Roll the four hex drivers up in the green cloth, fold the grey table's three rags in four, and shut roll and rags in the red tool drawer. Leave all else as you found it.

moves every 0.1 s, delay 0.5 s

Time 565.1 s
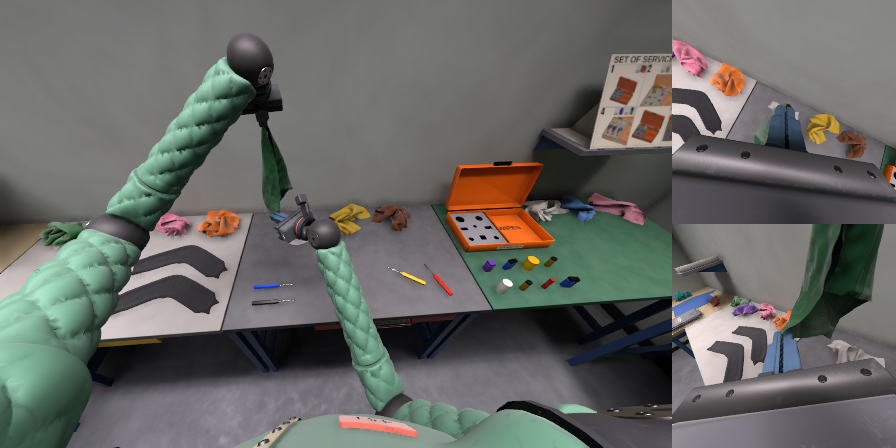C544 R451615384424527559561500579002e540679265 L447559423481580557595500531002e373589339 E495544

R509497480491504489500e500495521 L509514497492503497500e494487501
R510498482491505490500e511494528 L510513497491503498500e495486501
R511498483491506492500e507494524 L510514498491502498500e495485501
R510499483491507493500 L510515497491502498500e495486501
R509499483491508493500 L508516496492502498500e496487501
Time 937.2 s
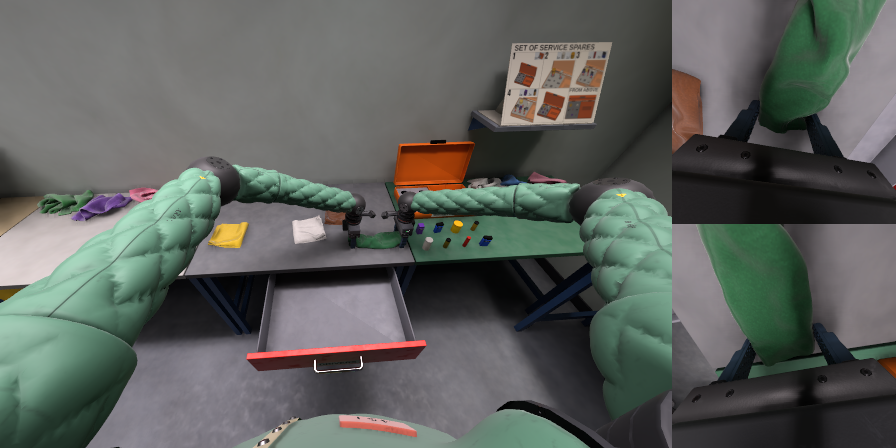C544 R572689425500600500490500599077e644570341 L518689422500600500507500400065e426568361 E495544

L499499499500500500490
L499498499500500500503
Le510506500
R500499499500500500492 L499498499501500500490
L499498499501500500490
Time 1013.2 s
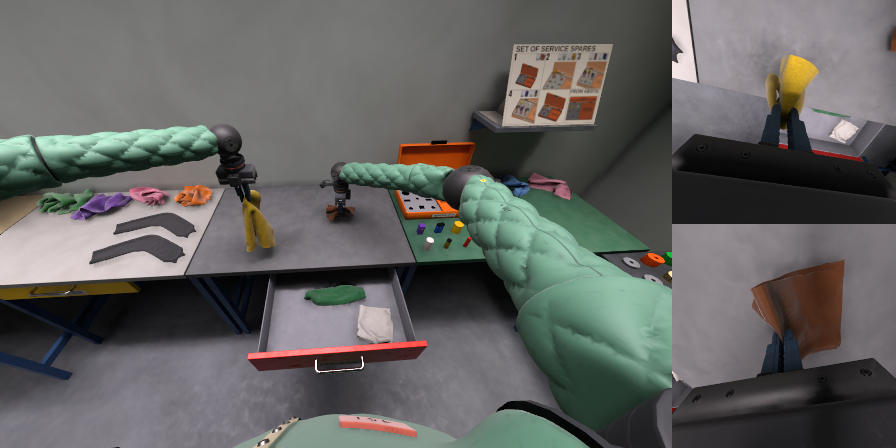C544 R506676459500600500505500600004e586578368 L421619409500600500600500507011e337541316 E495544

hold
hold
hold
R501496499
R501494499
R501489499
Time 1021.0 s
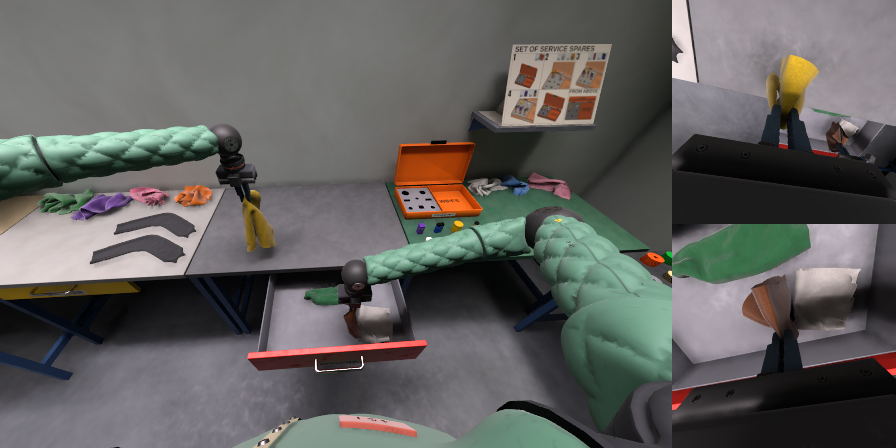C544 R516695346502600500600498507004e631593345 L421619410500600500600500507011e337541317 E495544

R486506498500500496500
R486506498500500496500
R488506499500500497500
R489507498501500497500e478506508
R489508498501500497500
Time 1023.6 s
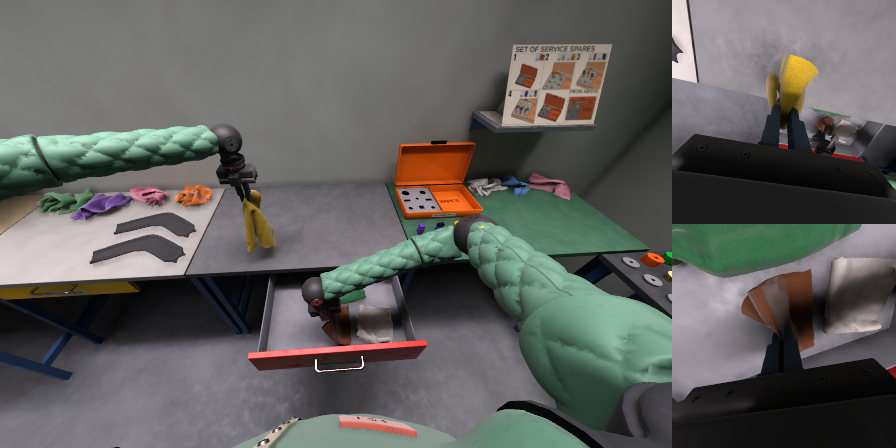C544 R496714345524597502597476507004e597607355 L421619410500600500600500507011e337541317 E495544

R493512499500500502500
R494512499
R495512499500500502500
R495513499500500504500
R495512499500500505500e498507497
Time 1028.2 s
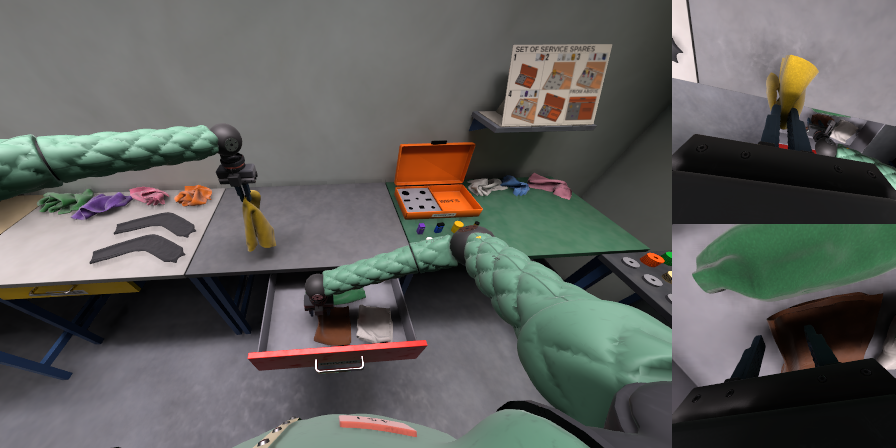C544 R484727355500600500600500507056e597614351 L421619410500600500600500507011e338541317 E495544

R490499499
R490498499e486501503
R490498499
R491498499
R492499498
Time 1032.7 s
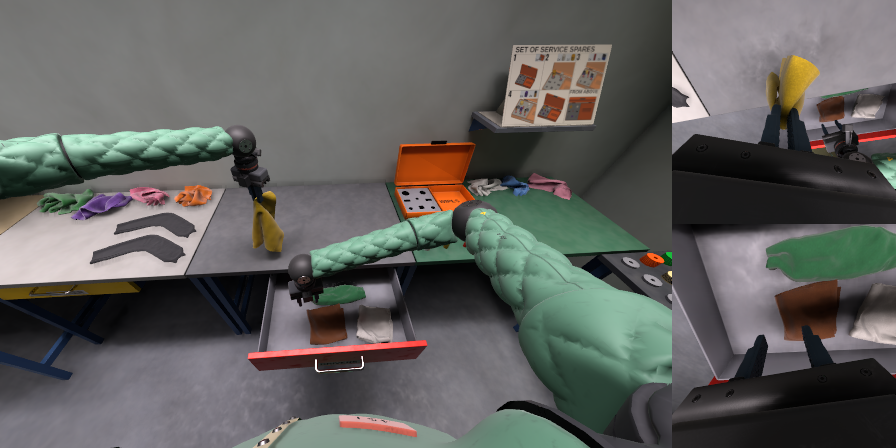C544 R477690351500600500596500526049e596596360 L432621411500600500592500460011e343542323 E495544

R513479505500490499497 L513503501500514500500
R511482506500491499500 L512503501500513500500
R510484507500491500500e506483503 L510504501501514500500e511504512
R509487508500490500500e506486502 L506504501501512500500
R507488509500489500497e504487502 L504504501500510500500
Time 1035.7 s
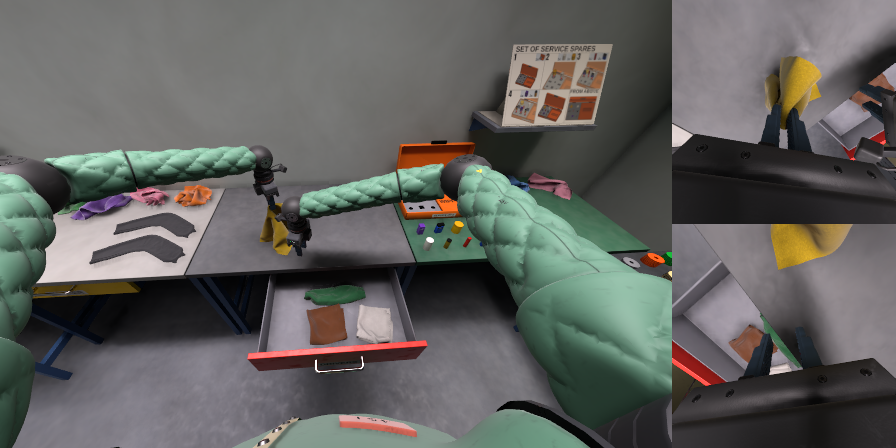C544 R464672395500600500525500597033e581572370 L435645429500600500556500417011e357554334 E495544

hold
R500499499
hold
hold
hold
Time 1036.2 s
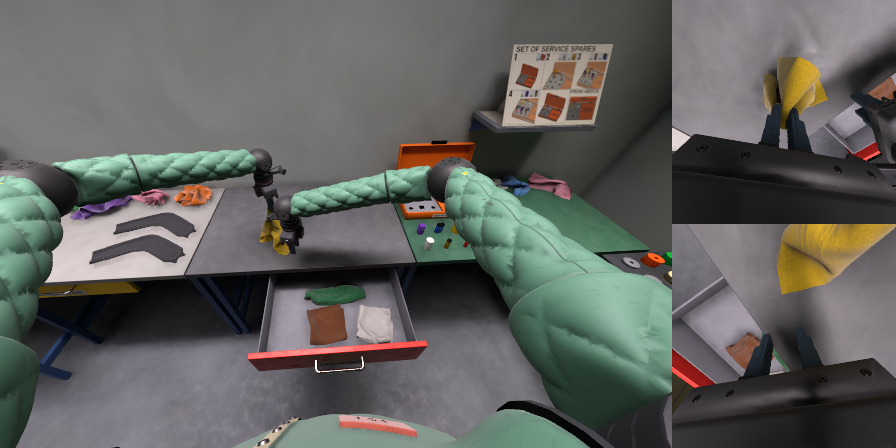C544 R459673398500600500519500598033e575573370 L433648431500600500556500417011e358556335 E495544

hold
hold
hold
hold
R498500501
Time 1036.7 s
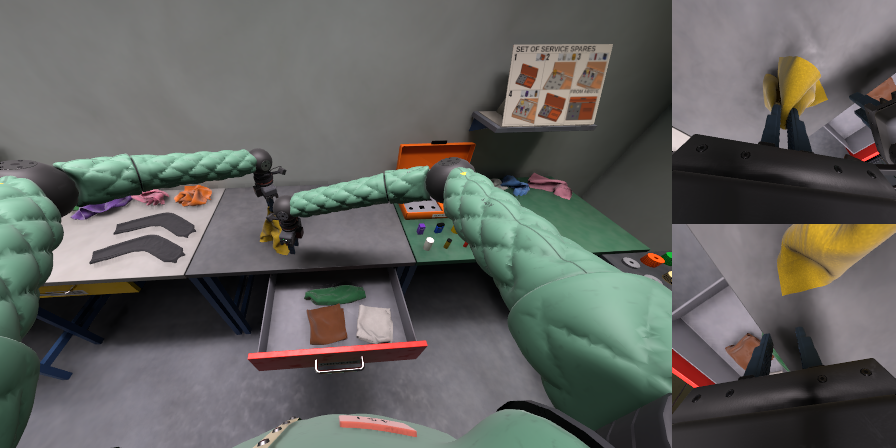C544 R458673398500600500519500598033e574573370 L433648431500600500556500417011e358556335 E495544

R494502503
R488505505
R483508508500501500500e472509500
R480511510500502500500e468512499
R479512511
R484513508500502501500
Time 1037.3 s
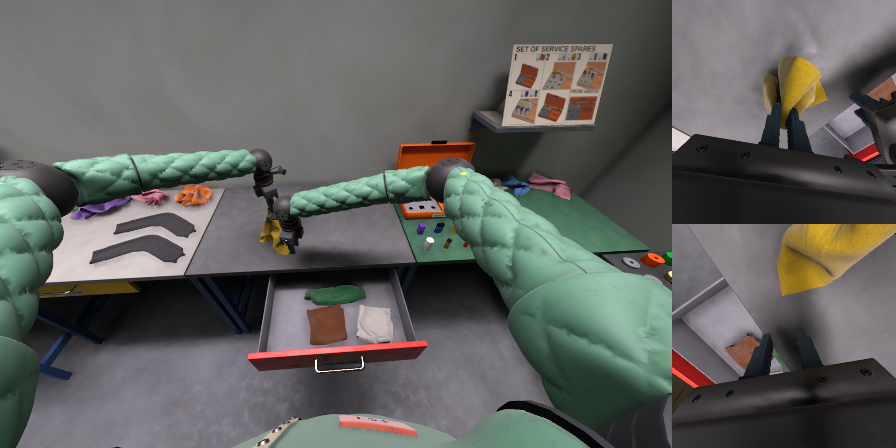C544 R458674398500600500519500598033e573574371 L433648431500600500556500417011e358556335 E495544

R489513506
R494514502501501500500
R497514501
R498514500
R499512500
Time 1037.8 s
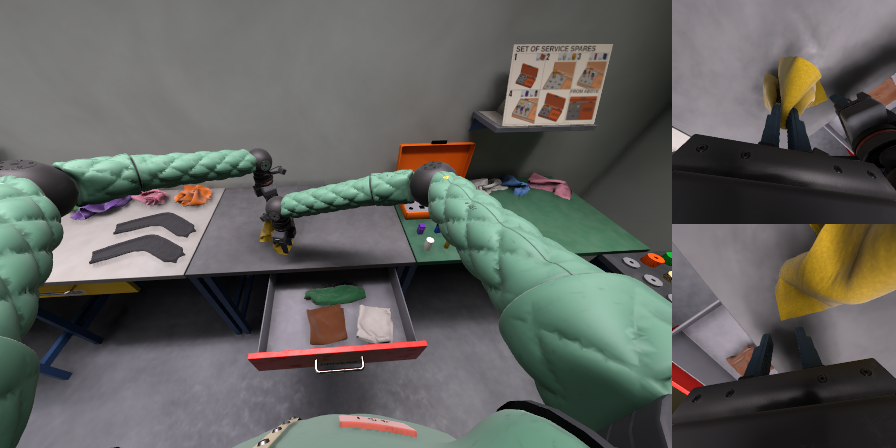C544 R448679403500600499521501598033e561578370 L433648431500600500556500417011e358556335 E495544

R499509499
R500504499
R501501499
hold
hold
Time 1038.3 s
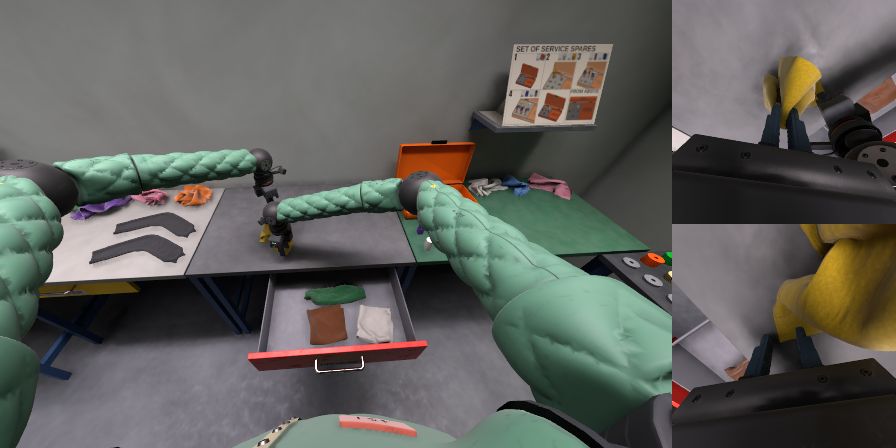C544 R445687405500600500523500597033e557584369 L434648431500600500556500417011e358556335 E495544

hold
hold
R502501499499500500495
R502501500499500500490
hold
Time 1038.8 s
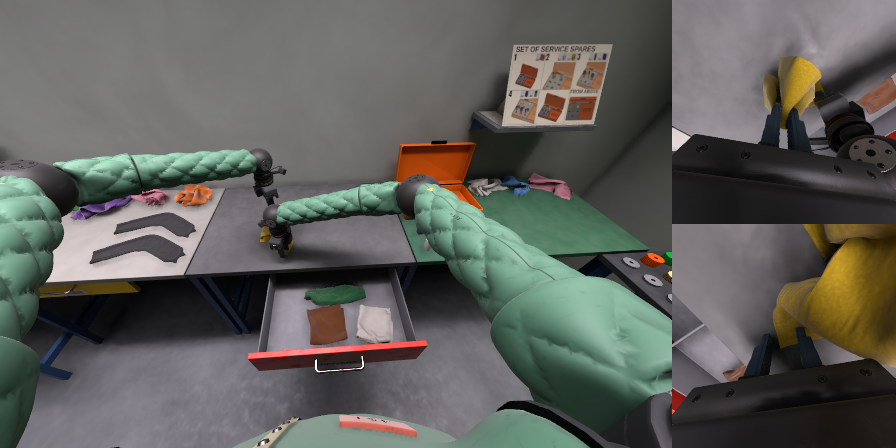C544 R445689405500600500523500597033e557584369 L433648432500600500556500417011e358556335 E495544

R502501500
R502501499500500501497
R501501499500500501490
hold
R501501499499500500509
hold
R502501499500500500500
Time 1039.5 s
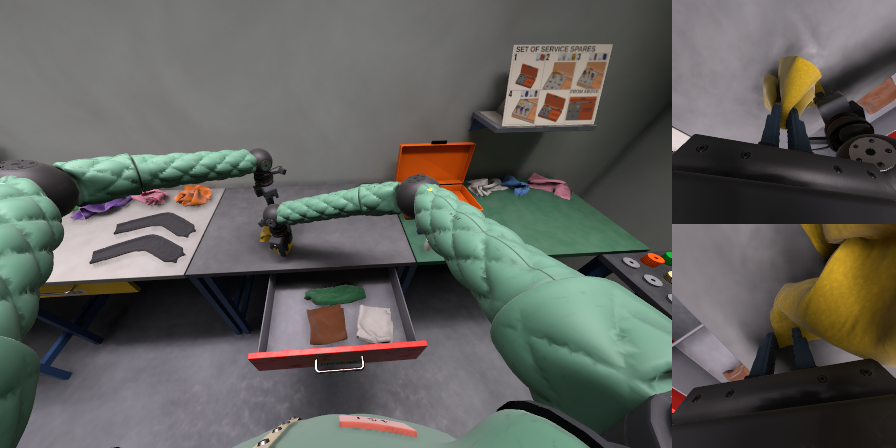C544 R445689405500600500523500597021e557584369 L434648432500600500556500417011e358556335 E495544

hold
R502501499500500500494
hold
R502501500500500500489
hold
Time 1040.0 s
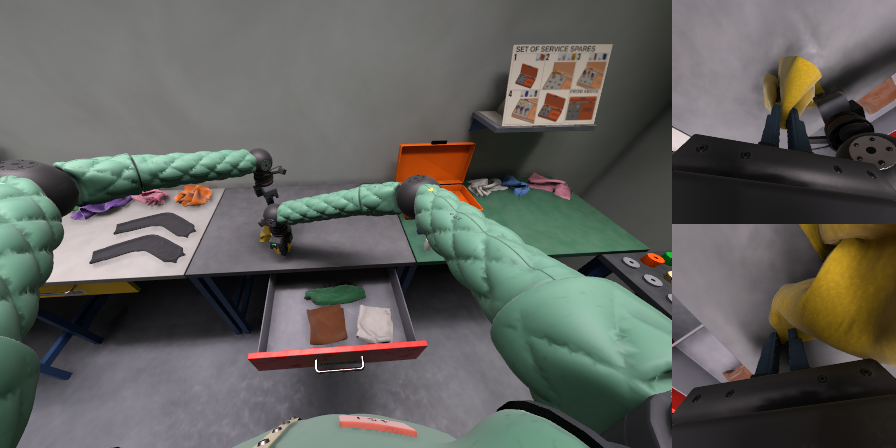C544 R445689406500600500523500597023e557585369 L433648432500600500556500417011e358556335 E495544

R502501501e492505498
Re492505498
hold
R502501498499500500497
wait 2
R501501499500500500497
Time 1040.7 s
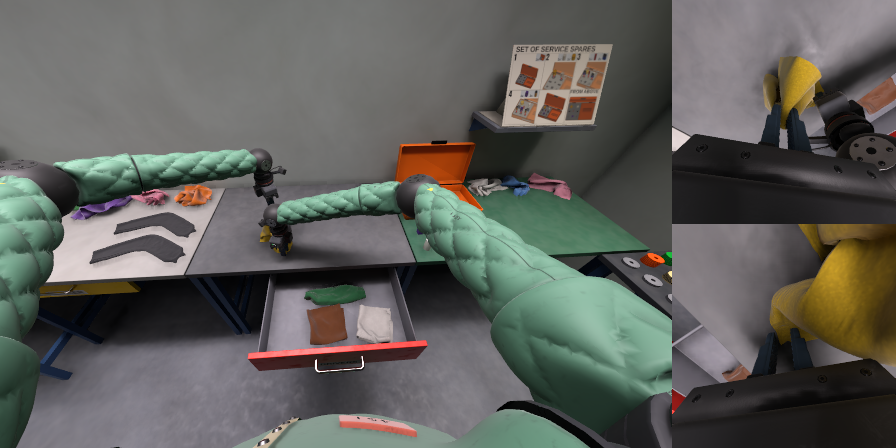C544 R445689406500600500522500597013e556584369 L434648432500600500556500417011e358556335 E495544

hold
R502501499500500500495
R502501500
hold
hold
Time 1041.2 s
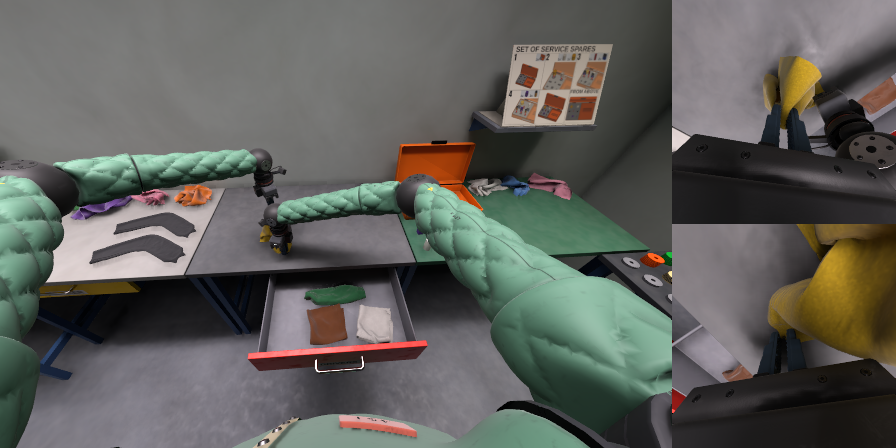C544 R445689406500600500523500597004e557584369 L434648432500600500556500417011e358556335 E495544

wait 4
R502500499 L501500501
R503498500 L502502503500501500500
R504494500 L503504506500502501500
R506489500500499500500 L504506509500502501500
R506487499 L505508512500503500500e520510513
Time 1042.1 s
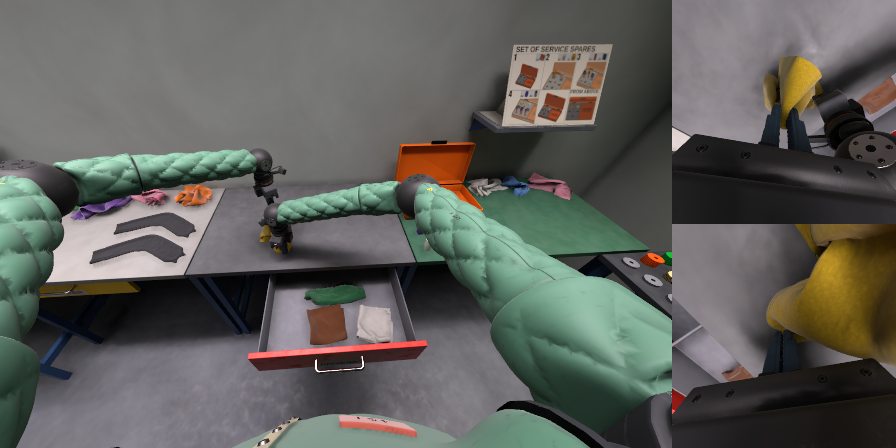C544 R445689406500600500522500597002e556584369 L434648432500600500556500417011e358556335 E495544

R507487499500499500500 L505510514501503500500e521511513
R508489499500499500500 L505511514501503500500e522513513
R510491501500498500500 L504513514500504500500
R512493502500498500500 L504513514500504500500
R513493502500498500500 L506514514501504501500
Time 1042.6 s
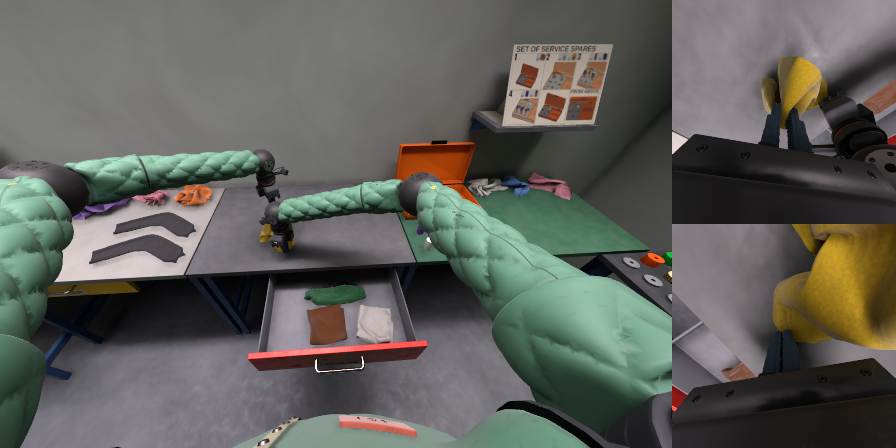C544 R447686406500600500522500598002e559582369 L435652436500600499553500415011e362558338 E495544

R514494502500498500500e505500500 L505513515501504501500
R515494503500498500500e505499500 L506513514500504500500
R516495503500498500500e506500500 L505513513500503500500
R516496502500498500500 L506513513501503500500
R515498502500498500500 L505512514501504500500
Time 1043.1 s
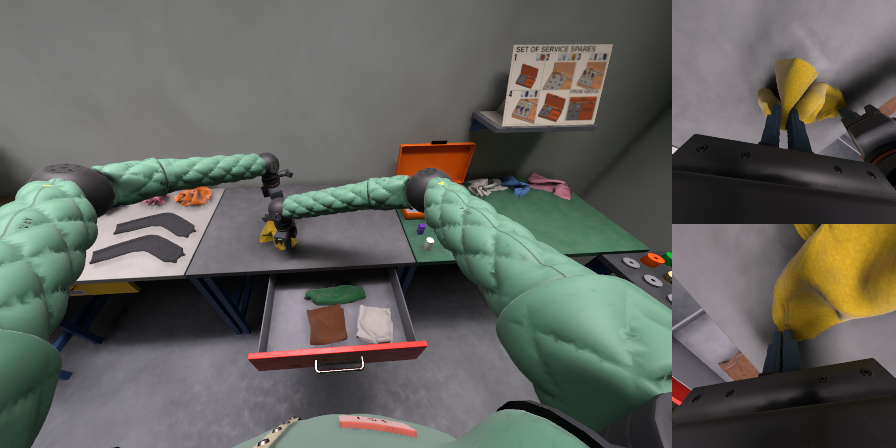C544 R451682407500600500519500598002e564580370 L436659443500600500548500412011e370563342 E495544

R515497504500498500500 L505512514501504500500
R514498504500497500500 L506513514500504501500
R514498504 L506513514500504501500e537517513
R515498504500498500500 L506512514501505500500e537517514
R515498505500498500500 L506512513501505500500
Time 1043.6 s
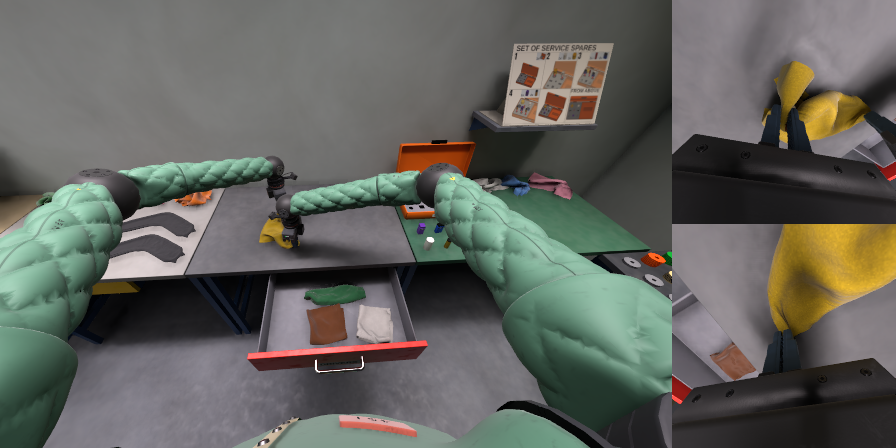C544 R459680409500600500515500599002e570577370 L439666451500600500542500409011e378568346 E495544

R515499505500497500500 L506512513501504500500
R514498505 L506512513500504500500
R514498505500498500500 L505510513500504500500
R512498505500498500500 L505509510501504501500
R509499503 L504506506501503501500
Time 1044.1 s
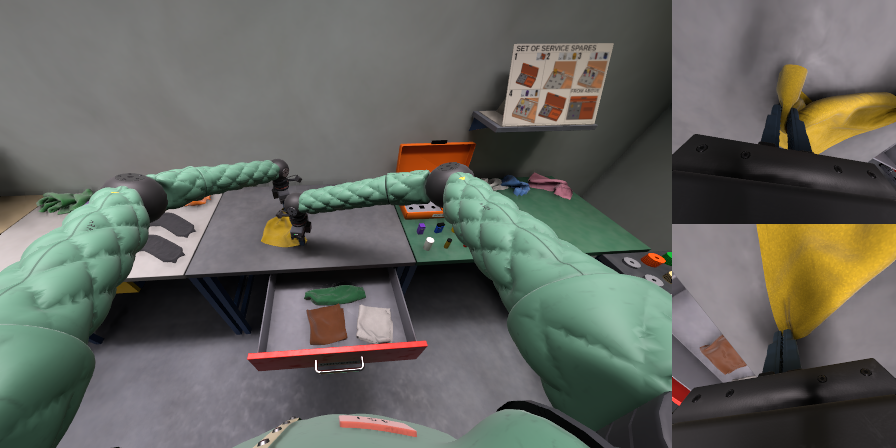C544 R466680411500600500511500599002e575576369 L441674459500600500534500406011e389573350 E495544

R505499501 L502503504
hold
R501498499
hold
hold
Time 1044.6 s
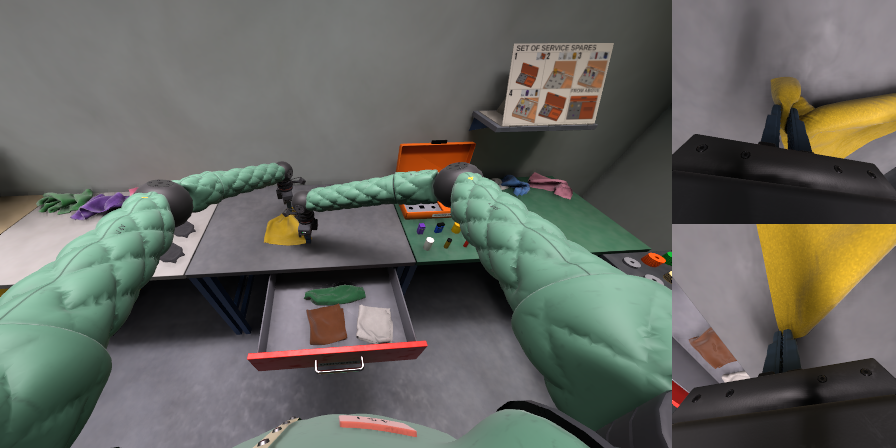C544 R471680414500600499508501600002e580576369 L443680465500600500528500404011e399579353 E495544

hold
R500496498e491502501 L500495498
R498493497 L498492497
R495487495500501500500 L495486495
R493482493500502500500 L493481493
R491477492500503500500 L491476491
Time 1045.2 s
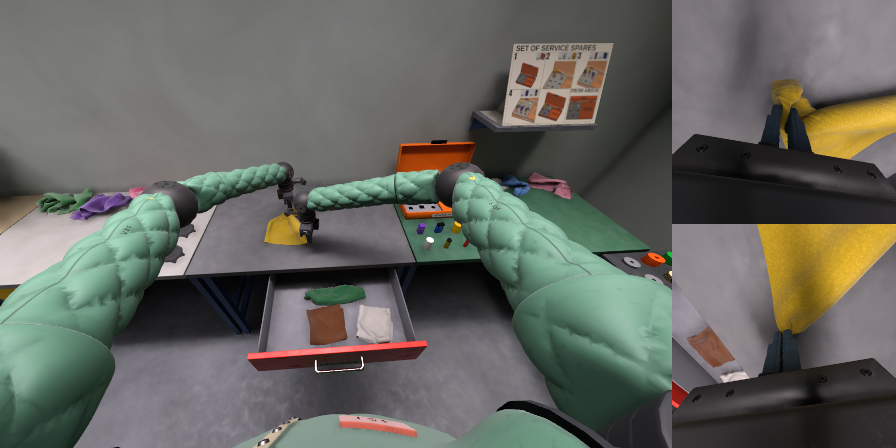C544 R472680415500600500508500600002e580576369 L443680466500600500528500404011e401579353 E495544

R490475491500503500500 L490475490e495492500
R489474491500503500500 L490473491e495490500
R489473491500503500500 L490472492e496492500
R489474490500503500500 L489474491e495494499
R488473491500503500500 L489473491e495493499
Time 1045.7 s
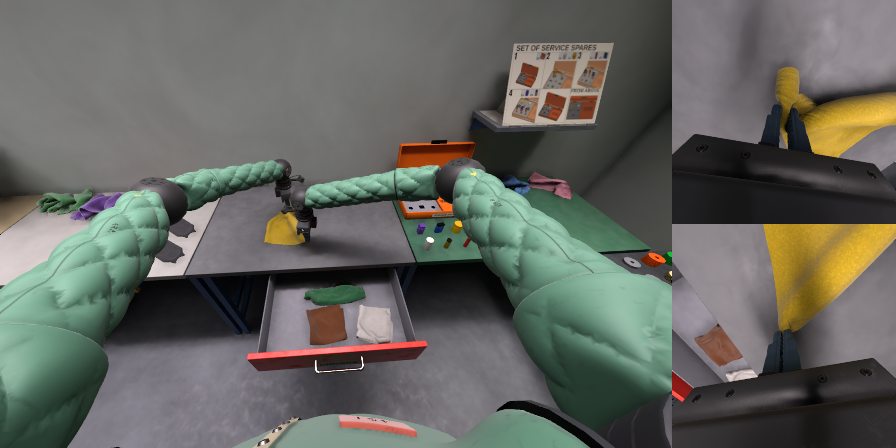C544 R469674412500600499510501599002e580572369 L440674463500600500527500404011e393575351 E495544

R488473491500503500500 L489473491e496494500
R488473491500504500500e488491503 L489472492e496493498
R489474491500504500500e488491502 L489473492e496494499
R488472492500504500500 L489473491e497494500
R487473491500505500500 L488473492e496493498
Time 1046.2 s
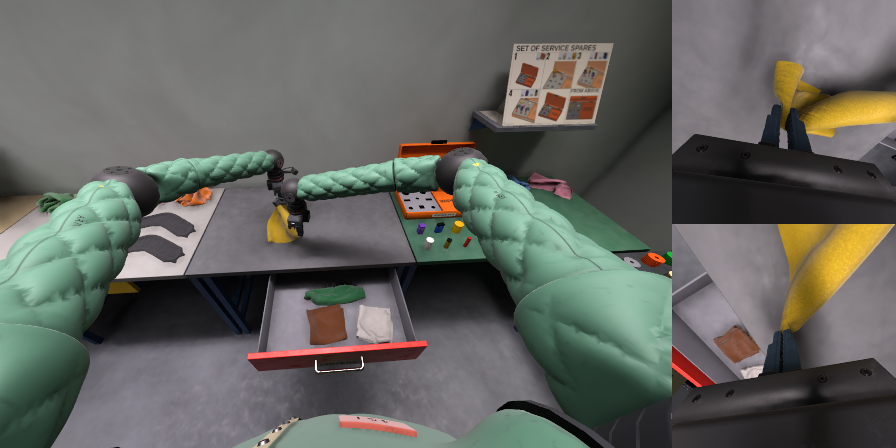C544 R463661408500600500516500599002e578566371 L435661459500600500528500404011e382566349 E495544

R487473491500505500500 L489474492
R488473491500504500500 L488473492
R488474492500504500500 L489472493
R489475493500505500500 L490473493
R489473493500505500500 L490473494
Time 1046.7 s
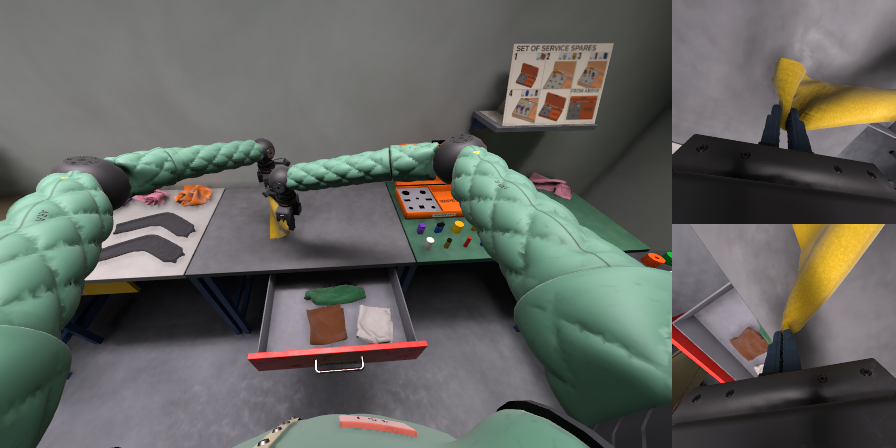C544 R457648404500600500523500597002e575559372 L429649456500600500527500404011e374559345 E495544

R491473494500505500500e488492501 L491472494e500491500
R492474494500506500500e488492501 L491472494
R493477495500507501500e489493501 L493473495
R494480496500506501500 L495476496
R496485498500504500500 L497483497
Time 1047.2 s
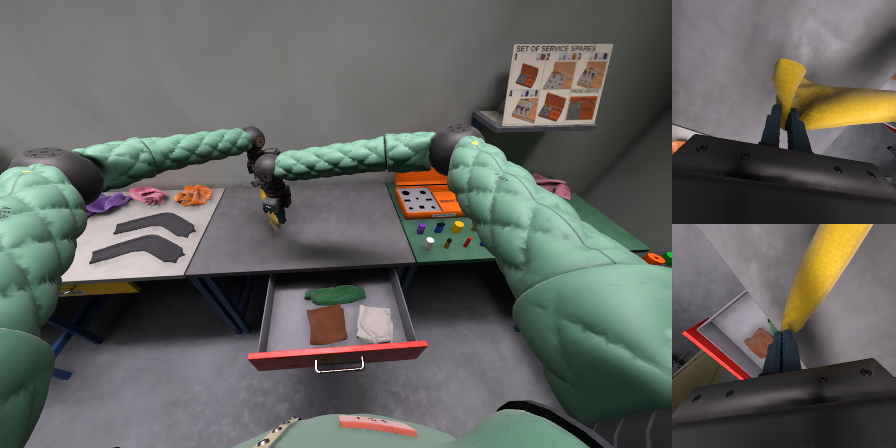C544 R450636401500600500531500595002e571553373 L423636453500600500527500404011e366553341 E495544

R498490498500503500500 L498488498
R500495499
hold
L502498499
hold
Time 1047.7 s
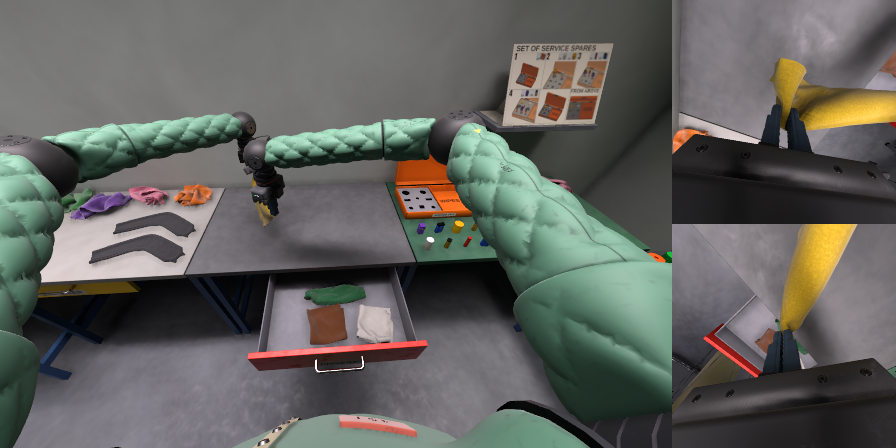C544 R446625399500600500540500592002e569547374 L419624451500600500528500404011e362546338 E495544

hold
hold
R502498498
L501497498
hold
